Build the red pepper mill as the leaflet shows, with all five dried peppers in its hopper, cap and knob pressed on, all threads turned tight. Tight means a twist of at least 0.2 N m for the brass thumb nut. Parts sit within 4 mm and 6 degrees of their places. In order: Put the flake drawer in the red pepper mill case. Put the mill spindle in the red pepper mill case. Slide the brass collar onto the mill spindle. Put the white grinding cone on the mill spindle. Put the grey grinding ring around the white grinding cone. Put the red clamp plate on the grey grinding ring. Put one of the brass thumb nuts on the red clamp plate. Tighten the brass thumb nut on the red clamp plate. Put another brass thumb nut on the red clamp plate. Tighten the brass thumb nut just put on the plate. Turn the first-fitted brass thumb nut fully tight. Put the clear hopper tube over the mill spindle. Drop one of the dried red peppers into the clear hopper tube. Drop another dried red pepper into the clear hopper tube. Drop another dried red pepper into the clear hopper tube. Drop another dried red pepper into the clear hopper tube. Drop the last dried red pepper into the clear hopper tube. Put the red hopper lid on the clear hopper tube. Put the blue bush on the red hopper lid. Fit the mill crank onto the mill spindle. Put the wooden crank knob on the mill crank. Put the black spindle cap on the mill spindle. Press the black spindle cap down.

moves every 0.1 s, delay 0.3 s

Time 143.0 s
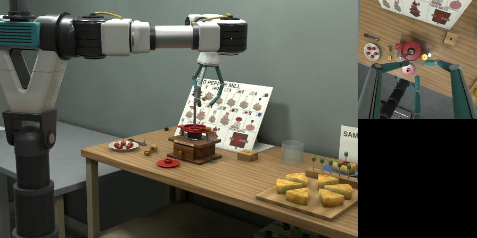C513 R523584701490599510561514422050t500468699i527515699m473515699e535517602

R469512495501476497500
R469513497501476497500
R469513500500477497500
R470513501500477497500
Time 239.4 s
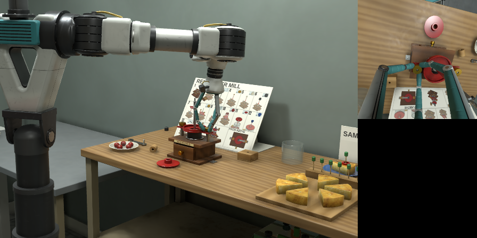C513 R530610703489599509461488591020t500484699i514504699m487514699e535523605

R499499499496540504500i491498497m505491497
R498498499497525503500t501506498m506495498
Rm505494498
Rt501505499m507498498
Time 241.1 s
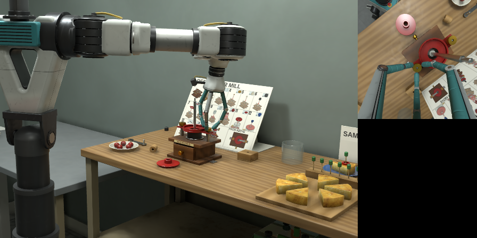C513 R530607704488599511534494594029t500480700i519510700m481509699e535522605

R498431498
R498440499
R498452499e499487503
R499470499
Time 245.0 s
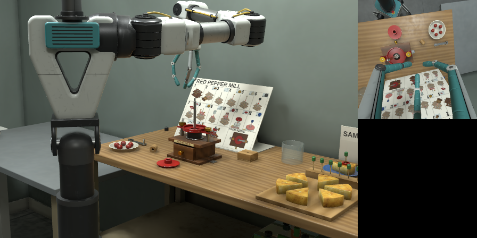C513 R507573735485599504488494599036t500475700i521512700m479512699e557514650

R555518502500499498500t500484500i514509500m486508500
R563521501500499497500t500483500i515509500m485509500
R565523498500499497500t500483500i515509500m485509500
R565523495500498497500t500483500i516509500m484509500
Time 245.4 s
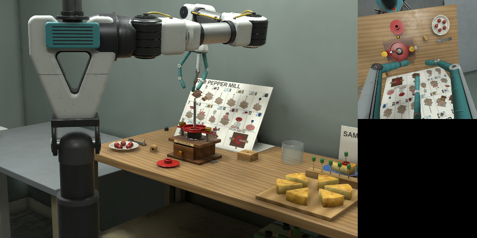C513 R517577736486599504487494599057t500465700i530517700m470517700e558515648

R565523493500498497500t500487500i512507500m488507500
R565523490500498497500
R565524487499499497500
R564524484499499496500
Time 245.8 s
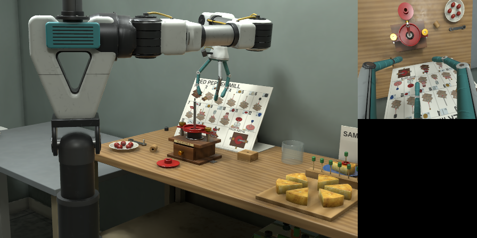C513 R539585736488599503485495599101t500443700i549529700m451528700e561517643

R563523481
R562523478500498496500
R561523475
R560524472500498497500
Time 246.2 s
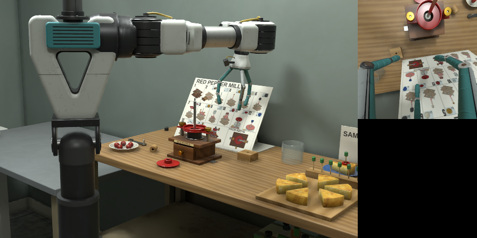C513 R561593732491600502483497599111t500438700i553531700m447531700e563519638

R559523470500499497500
R558523467499499497500
R556522464499498496500
R555522462
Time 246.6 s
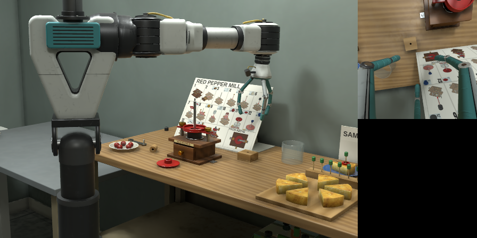C513 R582602725494600501481498598111t500438700i553531700m447531700e565520633

R552522461500498497500
R545521464500499497500
R535519470
R521515480
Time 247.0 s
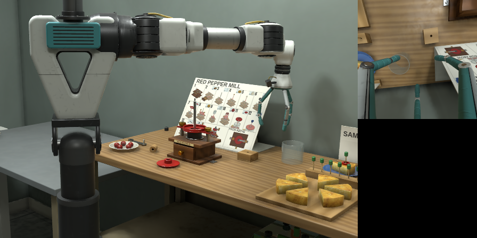C513 R602610713497600500479499598111t500438700i553531700m447531700e567521629

R510512488
R503508494
R499505497
hold
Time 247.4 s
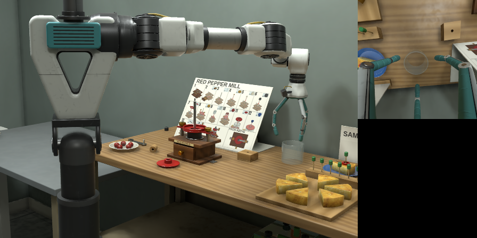C513 R614617705499600500479500598111t500438700i553531700m447531700e568521625

hold
hold
hold
R496505498t500504500i497498500m504498500
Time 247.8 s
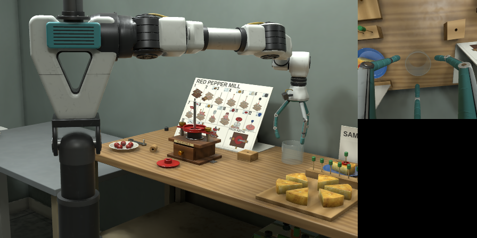C513 R614619704499600500479500598111t500438700i553531700m447531700e568521625

R494512497
R494516497t500504500i497498500m504498500
R495514497500500499500t500502500i497498500m503498500
R497511498t500506500i493496500m507496500
R498507498t500501500i499499500m501499500
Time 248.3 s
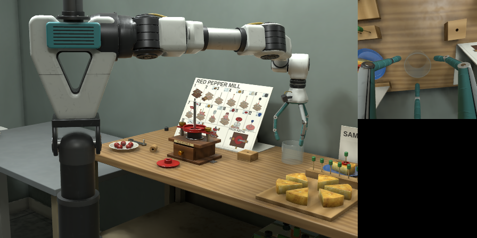C513 R613621704499600500479500598104t500442700i551530700m450529700e568522626

R499503498500500500500m498501500
hold
R498499498m498501500
hold
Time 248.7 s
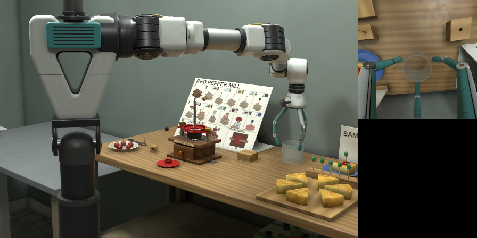C513 R613626704500600500479500598095t500445700i547527700m454527700e567522626

hold
Rt500505500i496498500m505497500
Rt500511500i491495500m509495500
Rt500512500i490494500m510494500
Rt500501500i498499500m502499500
Rt500505499i494496499m507496499
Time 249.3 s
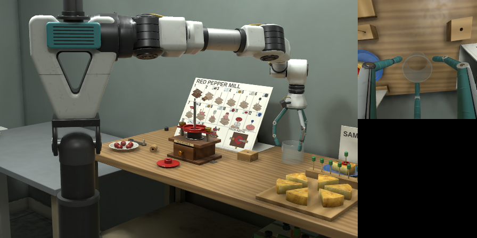C513 R613626704500600500479500598095t500446700i547527700m453527700e567523627

Rt500509498i488493498m512493498
Rt500512499i486492498m515491498
Rt500510499i486492498
R498491498
R497478498
R492462499
R484448500
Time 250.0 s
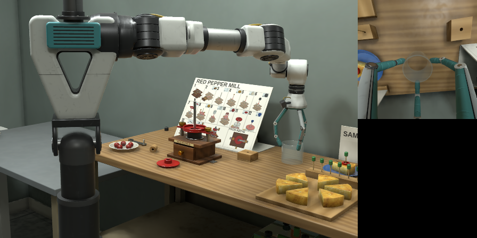C513 R613626704500600500479500598079t500455699i540523699m460523699e567523627

R471443502500499500500
R459445503
R449451504500498500500
R443456505
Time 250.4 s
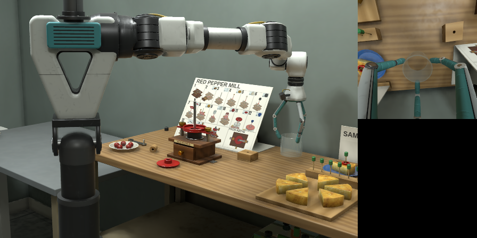C513 R611617704500600500479500598079t500455699i540523699m460523699e569520623

R440460505500498500500
R439462505
R439462505499498501500
R439462505
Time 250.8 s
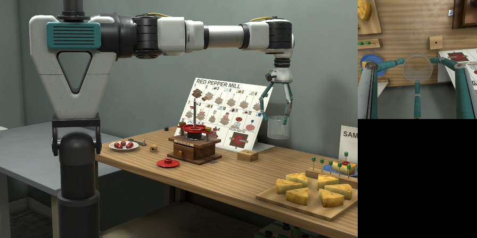C513 R596600706500600500477500597079t500455699i540523699m460523699e570517616

R438463506500498501500
R438463506
R438463505500498500500
R438462505
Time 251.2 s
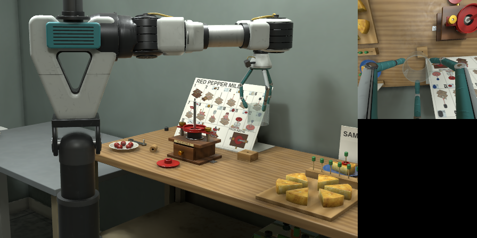C513 R576588708500600500475500597079t500455699i540523699m460523699e570516615

R439462505
R439462506500498501500
R439463505
R438463505500498501500e488498533
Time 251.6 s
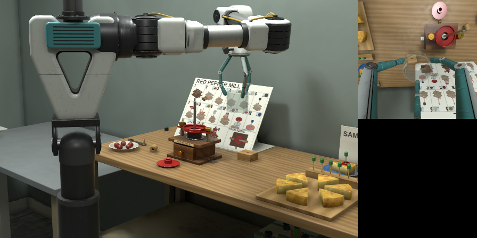C513 R556576710501600500473500596079t500455699i540523699m460523699e569517620

R439469505e487496533
R439481506500498500500e486496532
R450504504
R468532502
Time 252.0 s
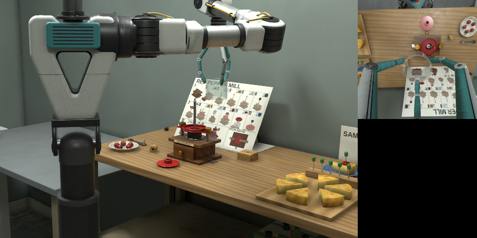C513 R536564713500600500471500596079t500455699i540523699m460523699e567517630

R485553499
R495565498
R499562498
R499554498
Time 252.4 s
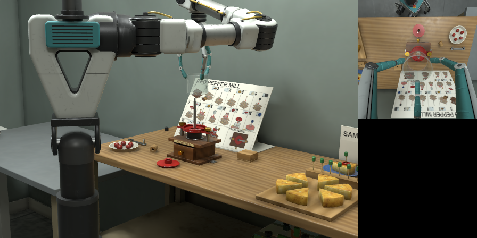C513 R519563715501600500470500595079t500455699i540523699m460523699e563516638

R499541498
R498527498
R499515498
R499508498500500500500
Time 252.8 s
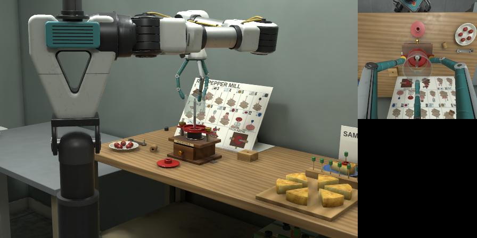C513 R518584715500600500470500595079t500455699i540523699m460523699e564520636

hold
hold
hold
hold
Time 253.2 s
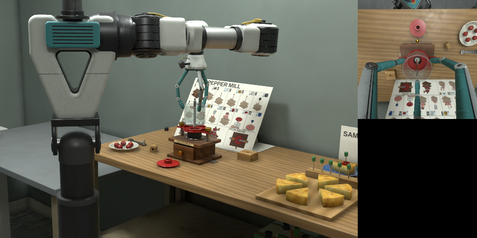C513 R518592715500600500470500595079t500455699i540523699m460523699e564521635

R499501499
R499504500
R500506500
R499508499
R499508499
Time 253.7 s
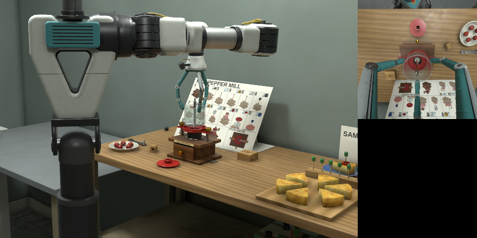C513 R518593715500600500470500595079t500455699i540523699m460523699e564521635

R499508498
hold
Ri486493498m514493498
hold
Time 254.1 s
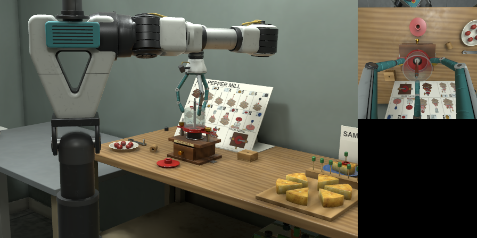C513 R518596715500600500470500595079t500455699i540523699m460523699e564522636

R499499499
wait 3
Rt500507500i490495499m510494499
R499498498t500502500i496498500m504498500
Rt500499500i501500500m499500500
R499497499t500499500i501501500m499501500
R499497499t500498500i502501500m499501500
R499495499t500498500i502501500m498501500
R499486499t500494500i504503500m495503500
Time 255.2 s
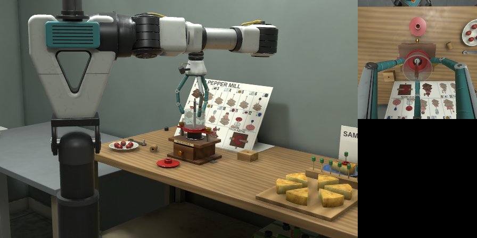C513 R518597715500600500470500595081t500453699i541524700m459524700e564522635

R497476498500499500500t500492500i507504500m493504500
R488465497500496500500t500493500m494503500
R475462495500493500500
R460479494500488500500e493498517
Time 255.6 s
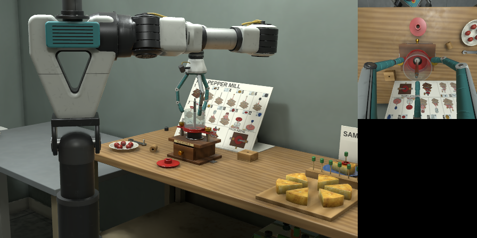C513 R518594715500600500470500595090t500449699i544526700m456526700e564522635

R448500494500484500500e490501522
R442518495500481500500
R439526498500480500500
R439530501500480500500
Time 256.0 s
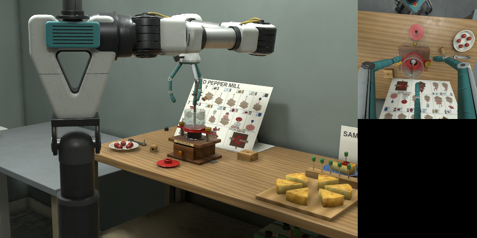C513 R510585714500600500461500592100t500444699i549528700m452528700e563521638

R439531504500480500500
R441532508500480500500
R442532512500479501500
R443532517500479501500e464518538
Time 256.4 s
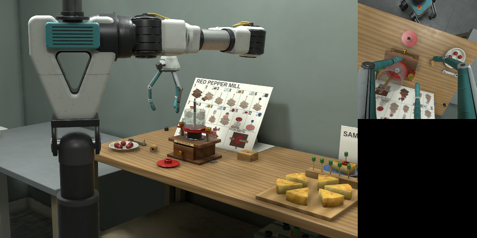C513 R490594714500600500441500581100t500444699i549528700m452528700e557523649

R444532520501479501500e461518537
R445531523501479500500e458517536
R447531526501480500500e456516534
R449531530501480500500
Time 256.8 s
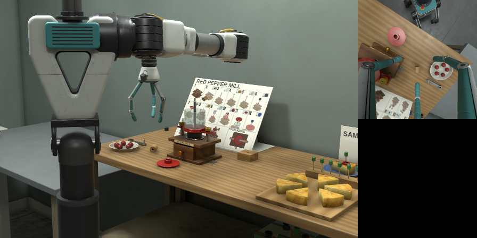C513 R471605719500600499424501565100t500444699i549528700m451528700e546530663

R451531533501480500500
R453530536501480500500
R456529537501481501500
R464526532501485501500
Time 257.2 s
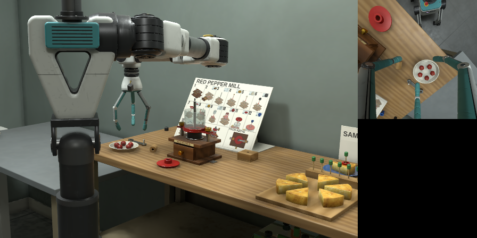C513 R453616728500600499411501545100t500444699i549528700m451528700e530535675

R474522524501489500500
R485517514501493500500
R492512507
R497508502
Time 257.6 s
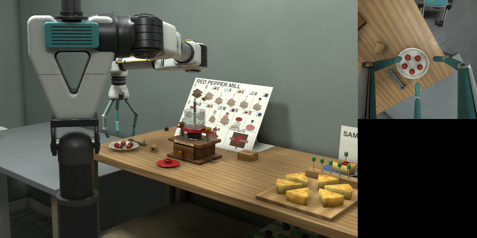C513 R440626740500600499403500526100t500444699i549528700m451528700e513540684

R498504500
R499502499
hold
hold
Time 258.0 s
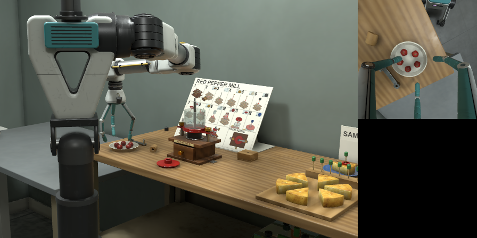C513 R437630743500600499402500521100t500444699i549528700m451528700e507543686

hold
hold
hold
R500498499
R501498499
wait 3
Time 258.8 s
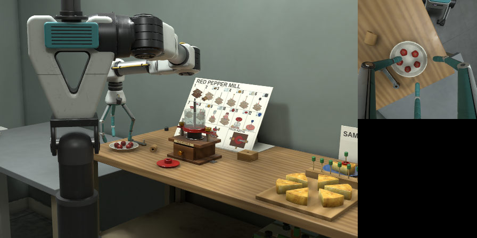C513 R437631743500600500402500522100t500444699i549528700m451528700e507543686

Rt500503500i498499500m502498500
Rt500509500i493496500m507496500
Rt500512500i490494500m510494500
Rt500512500i490494500m510494500
Rt500512500i490494500m510494500
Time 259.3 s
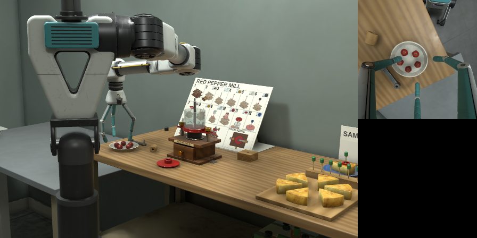C513 R437631743500600500402500522099t500444699i549528700m452528700e507543685

Rt500512500i490494500m510494500
Rt500512500i490494500m510494500
Rt500512500i489494500m511494500
Rt500511500i489494500m511494500
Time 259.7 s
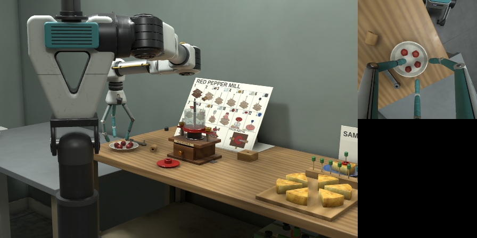C513 R437631743500600500402500522071t500459699i537521700m463521700e507543685

Rt500505500i495497500m505497500
Rt500503500i495497500m504498500
Rt500504499i495497499m505497499
R499500498t500501500i498499500m502499500
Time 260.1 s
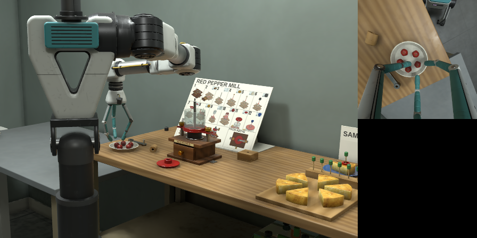C513 R437631743500600500402500522040t500475699i523514700m477513700e507543685

R499506498
R499514498
R500517499
R500517499
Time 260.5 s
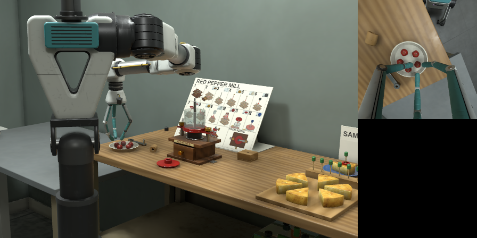C513 R437631743500600500402500522028t500480699i518510699m482510699e507543685

R499512499
R499508498
hold
hold
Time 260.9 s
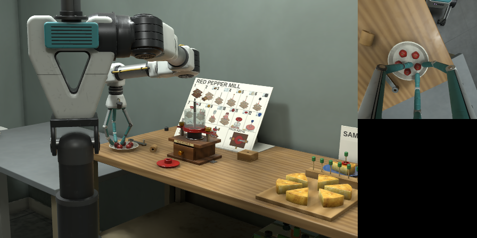C513 R437636743500600500402500522030t500478699i519511700m481511699e507546685

R499500499
hold
hold
hold
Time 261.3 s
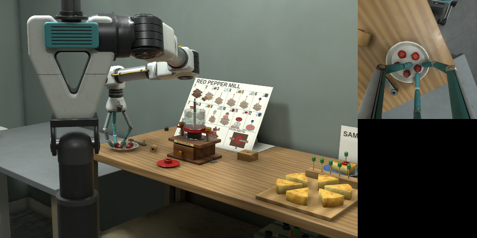C513 R437638743500600500402500522030t500478699i518511699m481511699e506547685

Ri501501500
Rt500503500i498499500m502499500
Rt500508500i493496500m507496500
Rt500502499i497499499m503498499
Rt500506498i492496497m508495497
Rt500509496i487493495m513493495
Rt500511497i486492495m514492495
R499496499i487493496
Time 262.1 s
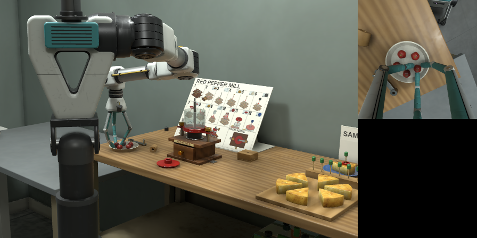C513 R437639743500600500402500522021t500483699i515508699m485509700e506547685

R499486499e503492501
R500473499e506485502
R501456498
R504444497500501500500
